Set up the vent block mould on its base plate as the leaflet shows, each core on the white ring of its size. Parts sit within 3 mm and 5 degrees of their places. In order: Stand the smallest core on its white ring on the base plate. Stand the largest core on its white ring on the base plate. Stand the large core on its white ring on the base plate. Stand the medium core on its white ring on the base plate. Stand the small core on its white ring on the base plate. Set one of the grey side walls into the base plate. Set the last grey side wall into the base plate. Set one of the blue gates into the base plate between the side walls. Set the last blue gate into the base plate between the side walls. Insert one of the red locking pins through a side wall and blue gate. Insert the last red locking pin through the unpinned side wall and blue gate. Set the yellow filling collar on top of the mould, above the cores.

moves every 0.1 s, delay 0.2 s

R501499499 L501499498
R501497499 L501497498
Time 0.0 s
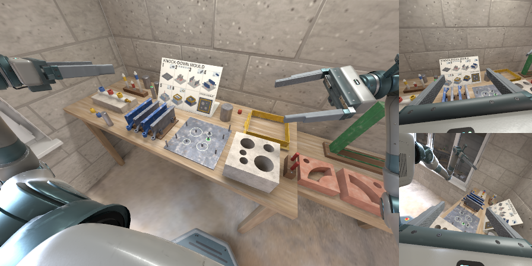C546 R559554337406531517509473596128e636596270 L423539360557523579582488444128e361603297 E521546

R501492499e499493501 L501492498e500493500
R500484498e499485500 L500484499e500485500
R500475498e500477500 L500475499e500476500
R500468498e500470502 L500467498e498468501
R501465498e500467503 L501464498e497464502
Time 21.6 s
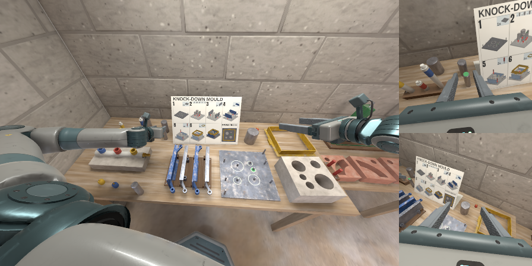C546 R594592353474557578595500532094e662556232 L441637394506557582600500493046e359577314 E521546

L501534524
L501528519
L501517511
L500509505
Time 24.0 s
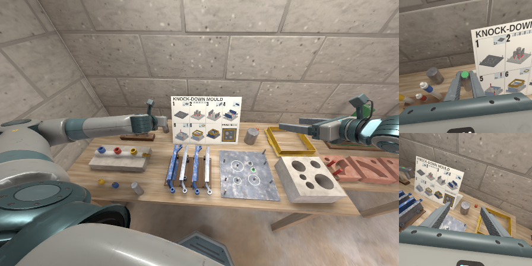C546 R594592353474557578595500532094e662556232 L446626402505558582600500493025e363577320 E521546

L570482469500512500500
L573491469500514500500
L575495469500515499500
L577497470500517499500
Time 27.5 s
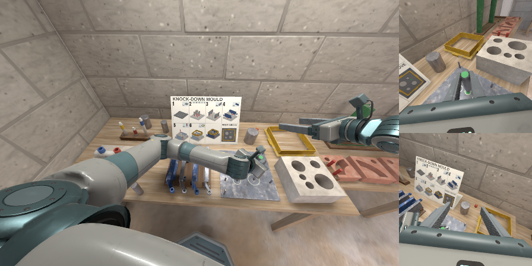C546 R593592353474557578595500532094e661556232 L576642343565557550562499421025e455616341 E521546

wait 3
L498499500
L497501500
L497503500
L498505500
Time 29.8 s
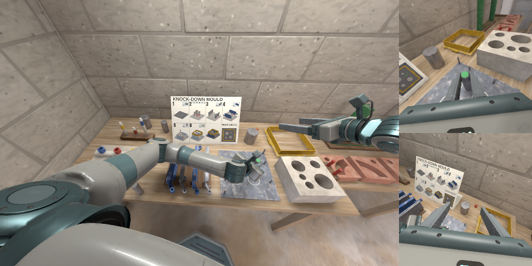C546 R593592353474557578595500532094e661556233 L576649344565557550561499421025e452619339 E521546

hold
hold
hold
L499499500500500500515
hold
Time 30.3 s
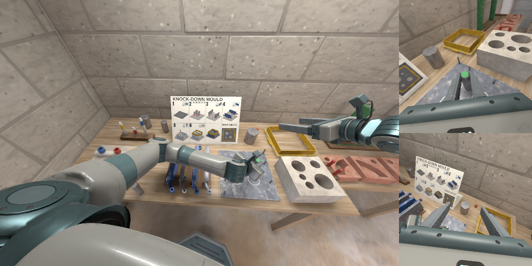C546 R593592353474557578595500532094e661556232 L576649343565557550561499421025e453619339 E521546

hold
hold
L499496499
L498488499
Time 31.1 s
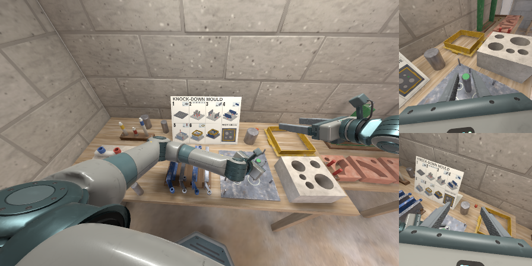C546 R593592353474557578595500532094e661556232 L575646344565557550562499421040e453618340 E521546

R493518515500503500500 L466441515498494503500
R488533526500507500500 L451449523497492504500
R485545536500510500500 L441459528497491504521e464472519
R483553542500514499500 L434469531496490504500e455476514
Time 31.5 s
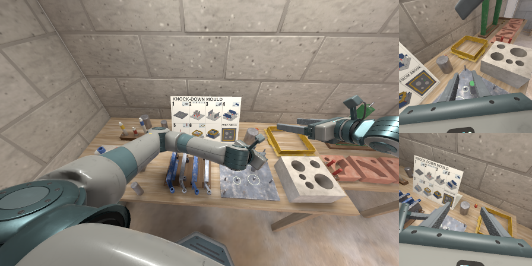C546 R593596356475557578595500531094e661557235 L569628347561559552565500424040e454609346 E521546

R483556545500516499500 L430477532496490504525e448479510
R483557546500518499500 L428483533495489504500
R484558546501518500500 L427488533495489505500
R484558546501517500500 L427492534495488505500
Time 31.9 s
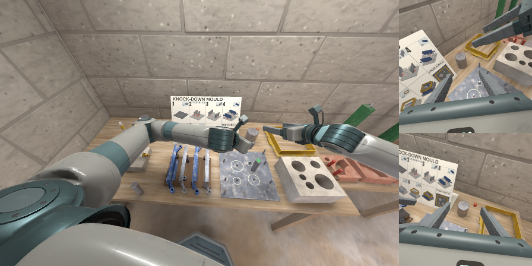C546 R588612369486558580599500517094e655569249 L549618356553564556573500431083e442601351 E521546

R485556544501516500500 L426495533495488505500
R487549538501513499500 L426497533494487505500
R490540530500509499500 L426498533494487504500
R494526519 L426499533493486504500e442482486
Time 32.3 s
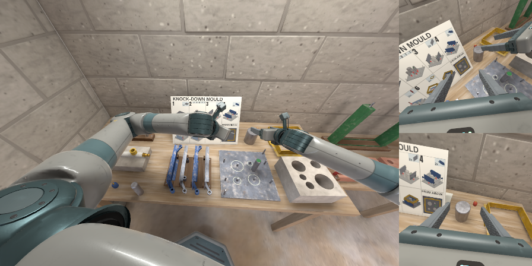C546 R584630383500558582600500499094e644584265 L527616367543569558581500441083e423594351 E521546

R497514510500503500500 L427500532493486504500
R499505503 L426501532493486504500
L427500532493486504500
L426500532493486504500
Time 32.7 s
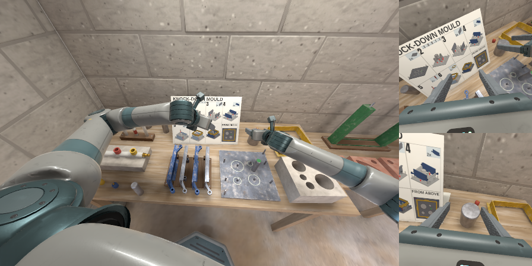C546 R582639390506558581600500493094e636592272 L504616377531576558588499453083e404588348 E521546

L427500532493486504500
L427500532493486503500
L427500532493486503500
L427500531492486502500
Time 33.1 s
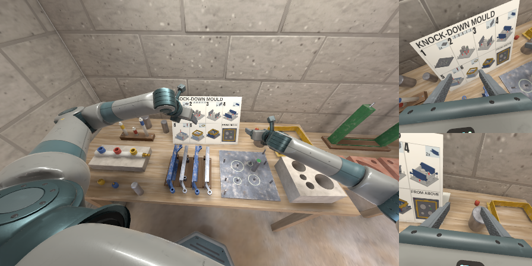C546 R582639390506558582600500493094e635592272 L481617388520581555594500467083e388581341 E521546

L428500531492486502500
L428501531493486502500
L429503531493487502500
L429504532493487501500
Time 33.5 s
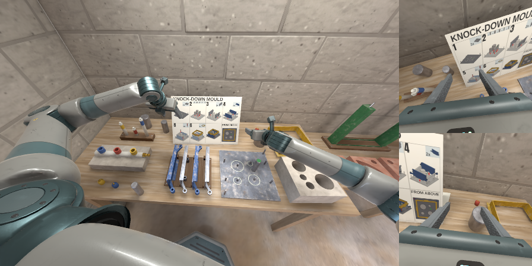C546 R582639390506558582600500493094e635592272 L459617398510586550598500481083e376574334 E521546

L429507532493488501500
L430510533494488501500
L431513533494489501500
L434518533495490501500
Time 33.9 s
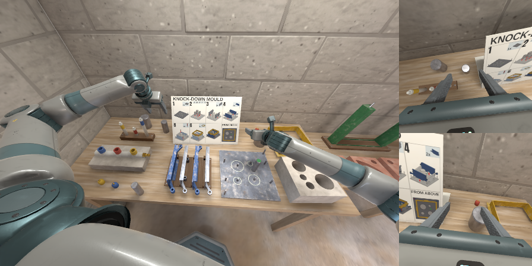C546 R582639390506558582600500493094e636592272 L436619408502590544600500495083e368570328 E521546

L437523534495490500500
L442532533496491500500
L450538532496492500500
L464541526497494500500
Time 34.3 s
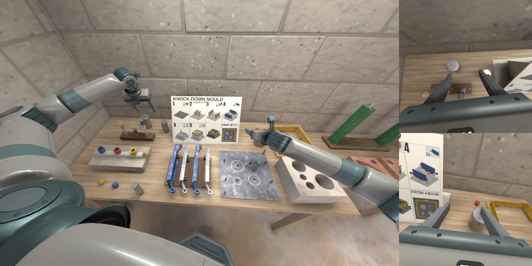C546 R582639390506558582600500493094e636592272 L416625419498593538600500506083e366569326 E521546

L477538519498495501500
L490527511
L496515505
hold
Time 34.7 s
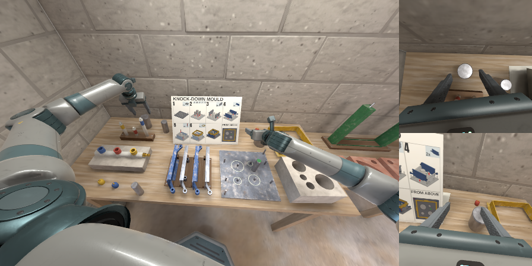C546 R582639390506558581600500493094e636592272 L405637427496594534599500512083e369573328 E521546

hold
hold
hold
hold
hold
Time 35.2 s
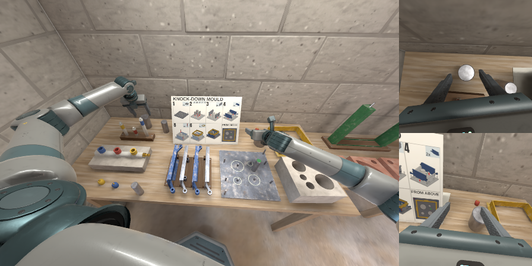C546 R582639390506558582600500493094e636592272 L403641429495594534599501514083e370575328 E521546

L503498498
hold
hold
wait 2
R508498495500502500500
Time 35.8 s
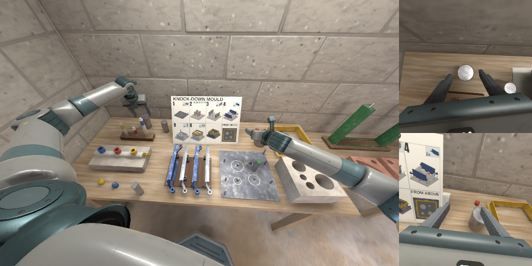C546 R582639390506558582600500493094e636592272 L404641429495594534599501514083e371575329 E521546

R516496491501506500500
R526495486501510500500
R532495484501514500500
R534499486500514500500
R530502490500513500500
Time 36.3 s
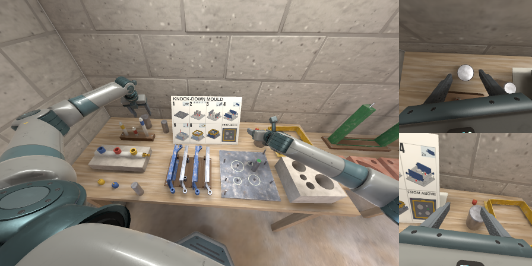C546 R586638388510557581599500488094e637593270 L404641429495594534599501514083e371575328 E521546

R522504494500509500500
R513503497
hold
hold
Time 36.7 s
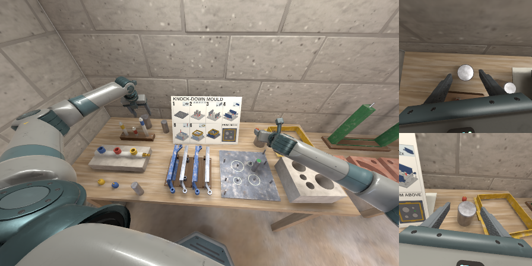C546 R595639385521557579597500475094e638594268 L404641429495594534599501514083e371575329 E521546

hold
hold
R502506504500501500500
R503514508
R505523514
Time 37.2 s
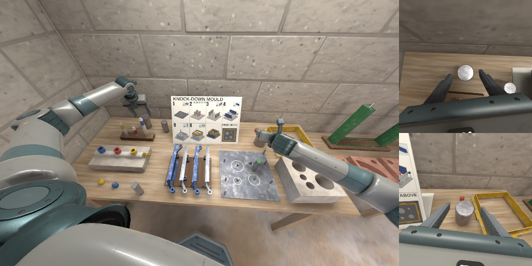C546 R596639385522557579596500473094e638594268 L404641429495594534599501514083e371575329 E521546

R506528517
R505526516
R505521513
R503513509
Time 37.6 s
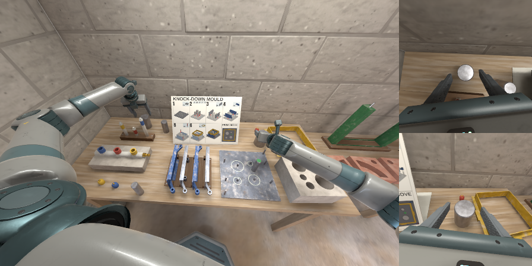C546 R598645388523557579596500472094e635597269 L404641429495594534599501514083e371575329 E521546

R502507505
hold
hold
hold
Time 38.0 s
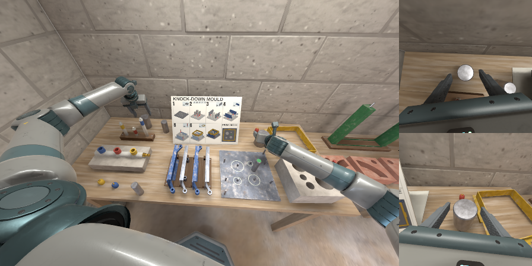C546 R599651392523557579596500472094e633599271 L404641429495594534599501514083e371575328 E521546

R500499498500500500460
R500499498500500500460
R500499499500500500460
R501499499500500500490
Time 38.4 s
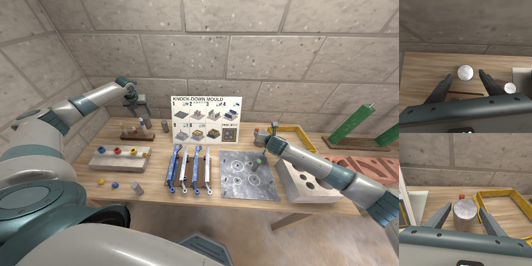C546 R599651393523557579596500472071e633599271 L404641429495594534599501514083e371575329 E521546

R501499499500500500490
R501499499500500500490
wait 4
R501491499
R501482498
R498470497
R493460493501498500500
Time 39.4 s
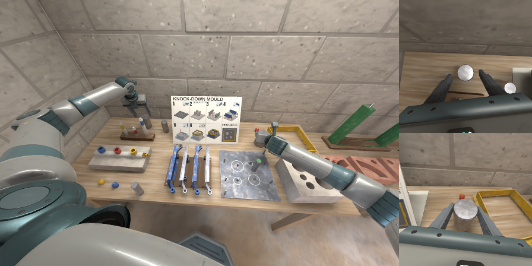C546 R599651392523557579596500472070e633599271 L404641429495594534599501514083e371575329 E521546

R479459480501495500500
R466466467501492500500
R453475456501488501500
R446484449501486501500
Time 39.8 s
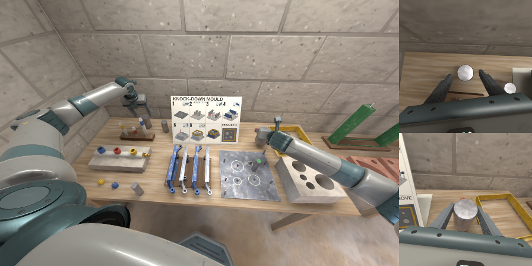C546 R596641389521558579597500475070e635594271 L404641428495594534599501514083e370575328 E521546

R442491446501483501500
R441495444501482500500
R440498443501482500500
R441500443501483500500
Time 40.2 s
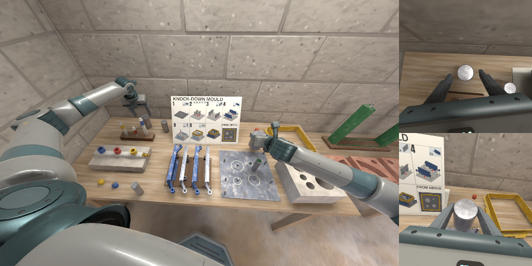C546 R579636375509558581599500489070e639593266 L404641428495594534599501514083e370575328 E521546

R444502446500485500500
R449505451500487500500
R461509463
R473513474500494501500
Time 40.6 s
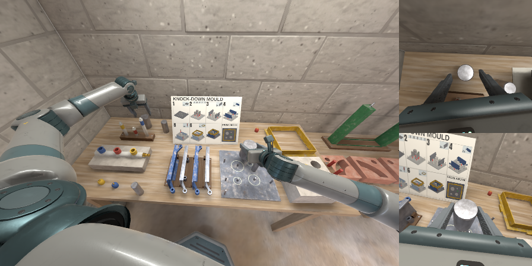C546 R564636360496558582600500505070e640596262 L404641429495594534599501514083e370575328 E521546

R486512485
R494508492
hold
R500499498501500500500
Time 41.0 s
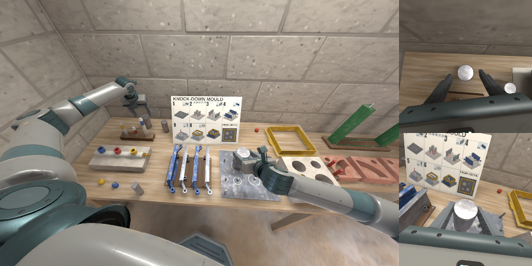C546 R553641350489558581599500513070e638601261 L404641429495594534599501514083e371575328 E521546

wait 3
R500498498
R500498499501500500500
R500499499502500500500
R500500499
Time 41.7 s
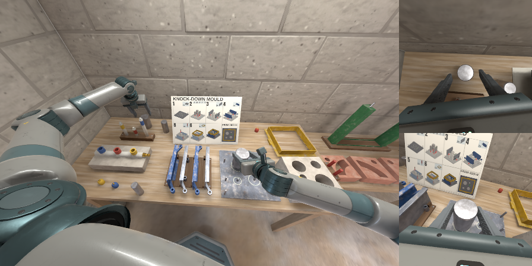C546 R553642350489558581599500513070e638602261 L404641429495594534599501514083e371575328 E521546

R500503498
R500504498
R500505498
R500504499
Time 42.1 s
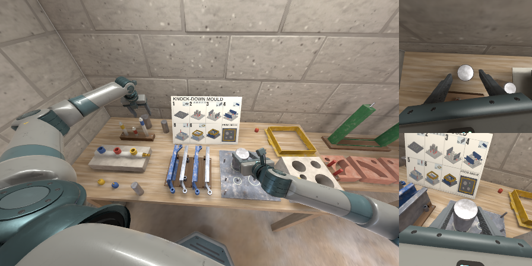C546 R553642350489557582599500513070e638603260 L404641429495594534599501514083e371575328 E521546

R500505498
R500505499
R501505499
R501505499
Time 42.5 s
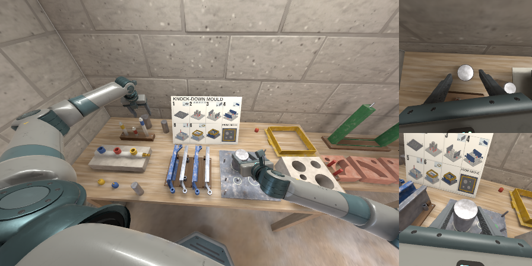C546 R553645350489557582599500513070e637604260 L404641429495594534599501514083e371575329 E521546

R501504498
R500505498
R500505498
R500505498
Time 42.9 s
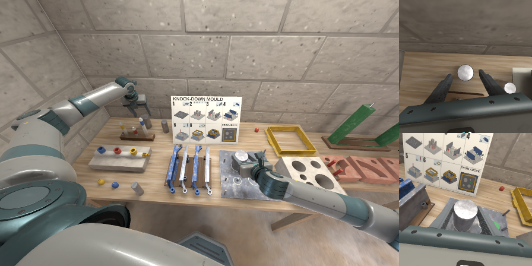C546 R553647350489557582599500513070e637605259 L404641429495594534599501514083e371575329 E521546

R500505498
hold
R501498498
hold
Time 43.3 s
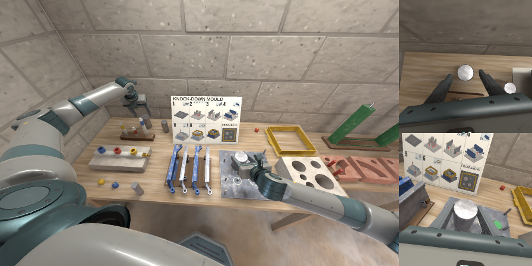C546 R553649350489556582599500513070e636607259 L404641429495594534599501514083e371575329 E521546

hold
hold
hold
hold
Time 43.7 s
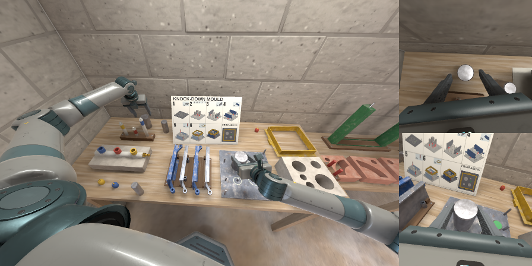C546 R553649350489556582599500513070e637607258 L404641429495594534599501514083e371575329 E521546

R501498499500500500514 L500505500
R500499499 L500513502500500499500
L500522504
L499526506
L500524506
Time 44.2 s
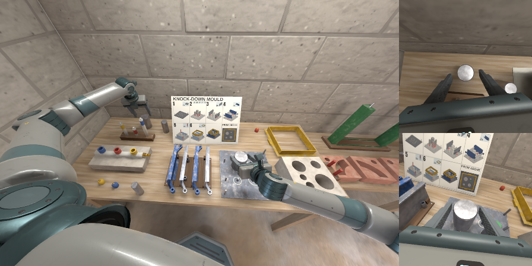C546 R553649350489556582599500513084e637606259 L404642429495594534599501514083e371575329 E521546

L499520505
R501499499 L500512503
L500506501
L501502500
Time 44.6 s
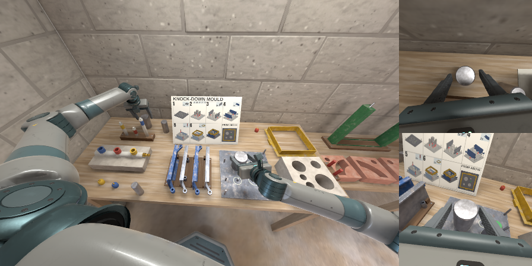C546 R553649350489556582599500513084e637607258 L404650431496594533599500514083e373579330 E521546

hold
hold
L501499499500500500460
L501498499500500500460
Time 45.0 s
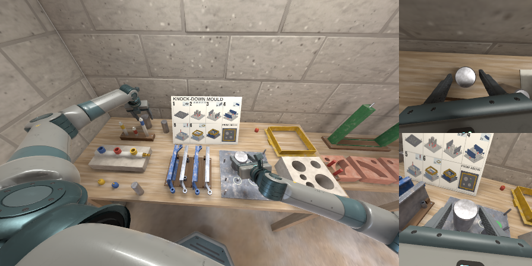C546 R553649351489556582599500513084e637606259 L404652432496594534599500514083e374580330 E521546

L501498499500500500460
L500498499500500500460
L500498499500500500490
L500498499500500500490
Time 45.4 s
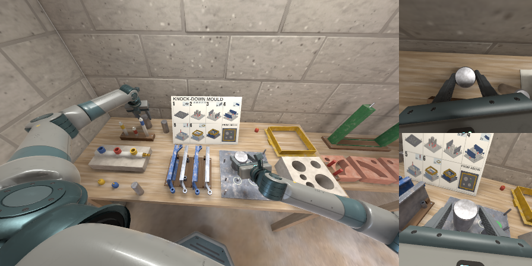C546 R553649351489556582599500513084e637606259 L404652432496594534599500514058e374580330 E521546

L500498499500500500490
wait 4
R500490499 L501490499
R501480498 L501481498
R502463498 L503469496501501500500
R507451495500501500500 L508459492501503500500
R518444490 L519454481501508500500
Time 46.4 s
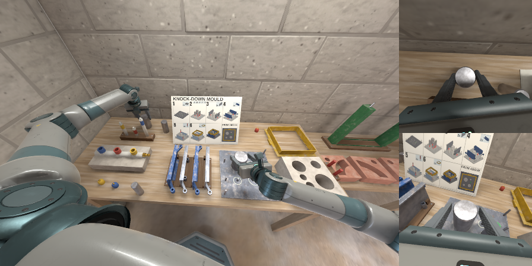C546 R553647351489556582599500513084e637605259 L404652432496594533599500514058e374579330 E521546

R532445485 L530454471501513500500
R546454479500502500500 L541457461500518500500
R556464474 L548460455500521500500
R562476471499502500500 L552464452500522500500
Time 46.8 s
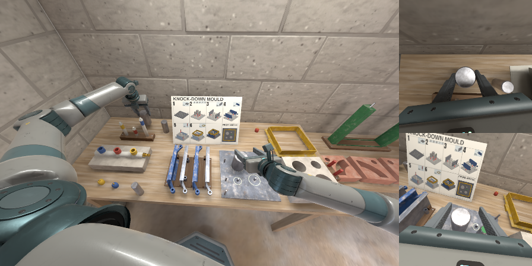C546 R557632348490556582599500513084e642596259 L408640428498594534600500507058e371575328 E521546

R566484470499502500500 L553468450500522500500
R567491470499502500500 L554471450500521500500
R568496469500502500500 L554473449500521500500
R568498469500502500500 L556475450500520499500
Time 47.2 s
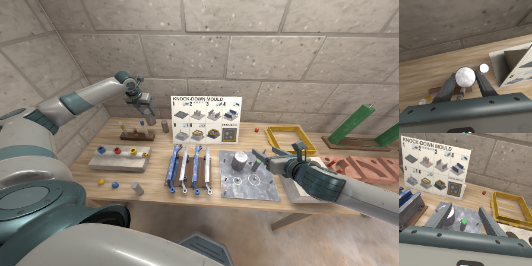C546 R575622341491557582599500511084e654584243 L423628414505594534599500485058e366570325 E521546

R569500469500502500500 L557476450500519499500
R568501469500502500500 L559479450500517499500
R566503470500502500500 L559481451500515500500e516503517
R557505474500502500500 L560485452500512500500e523507522
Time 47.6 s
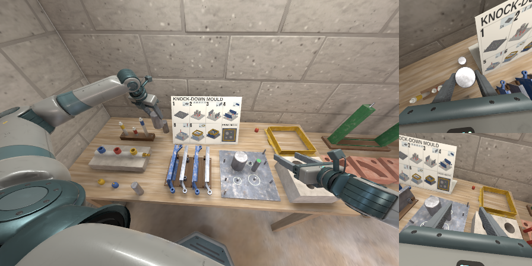C546 R596622332493557582600500509084e662574218 L439621399512594532593500464058e365569325 E521546

R546507479 L561488454500508500500e529508527
R530506486 L563495456500503500500
R516505492 L564500459500498499500
L565505462500494499500
